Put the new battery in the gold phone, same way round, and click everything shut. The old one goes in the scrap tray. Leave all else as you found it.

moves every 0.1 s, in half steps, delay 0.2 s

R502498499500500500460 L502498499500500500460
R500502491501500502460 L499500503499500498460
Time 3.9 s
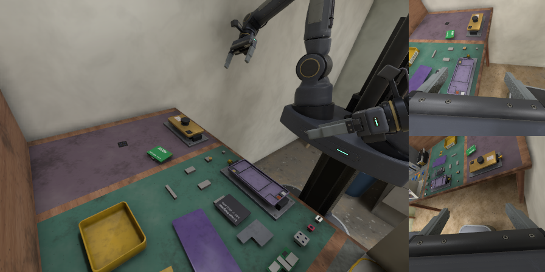C533 R538550475470567433441542569110e600459474 L573558354434560544568523570110e663464332

R498506479503500501460 L492504506501500497460
R493512459507502501500 L486506508500498496461
R491518439510502502460 L484504509500498496500
R488522422511502504471 L481506511499498494500
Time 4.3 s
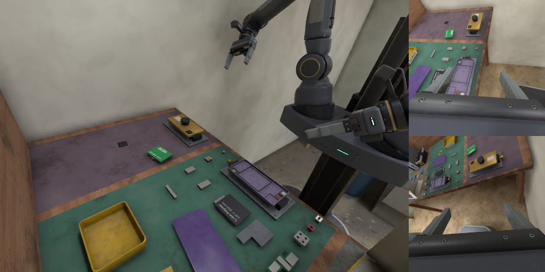C533 R537551471469569434441540570089e601459473 L571559355435562544568521570076e661464331

R485526415511502506500 L474510516499498492500
R483528411511504506500 L467512519500498489500
R485528411512504503500 L466512521500498489500
R485526411512504503500 L463512520500498489500
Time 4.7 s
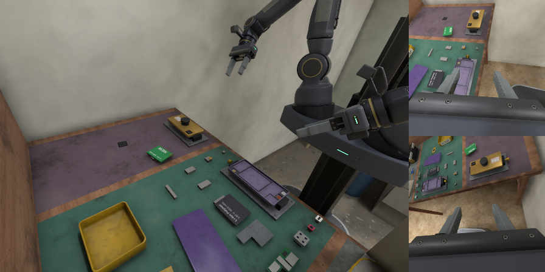C533 R534556455466572440441533573060e605458471 L566561358437565543568518571065e657465331

R485526411513502505500 L463512520499498487500
R484528409513502505500 L460514524498498486500
R484528413515504504500 L458514525498496486500
R487522429513504505500 L468510521500496489500
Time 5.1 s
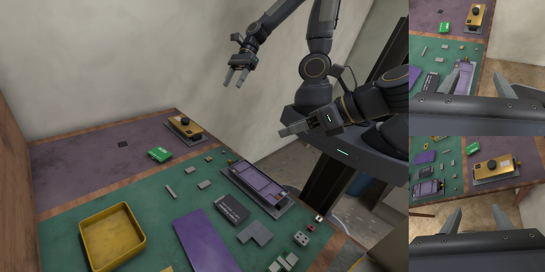C533 R530563435463577448441524577060e604458473 L558564363443571542568512572065e646466334

R491510454507502506500 L483504512499498494500
R498504475503502503500 L495502504
R499504478503502501500 L495500504499500498500
R497506477503502501500 L493502503501500497500
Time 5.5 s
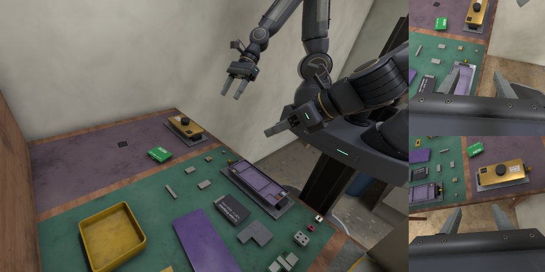C533 R527567422459580455443515580060e594461477 L551566366448575540568508573065e637466341

R497506477503500503500 L493502505501500497500
R497504477503500503500 L495502504
R499504478503502501500 L495500504499498498500
R499506477504502500500 L493502503498498496500
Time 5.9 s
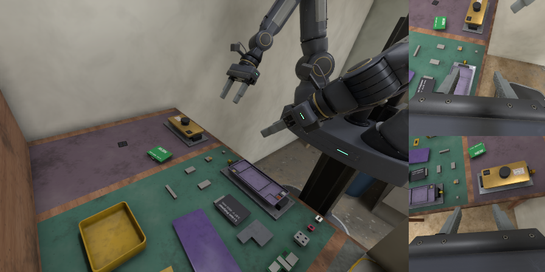C533 R527568417458580457442513581060e591462476 L550567367449576541568506573065e635467342

R498506475 L493502505
R497506473505500502500 L493502505501500497500
R496506476 L493502505501500497500
R497506473503502503500 L492502506500500496500
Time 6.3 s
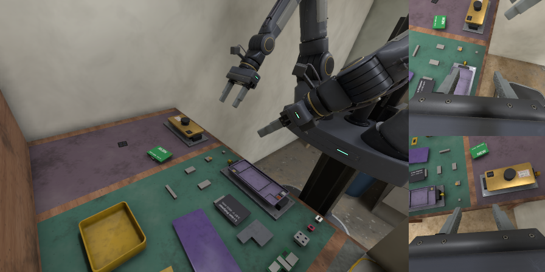C533 R526570412457581460443511582060e587461469 L548568368451577540567505574065e633467344

R496508476505502502500 L492502508
R497506473505500502500 L492502506499498498500
R496508465505502502500 L492502506498498496500
R492514447508502503500 L490502507500500496500
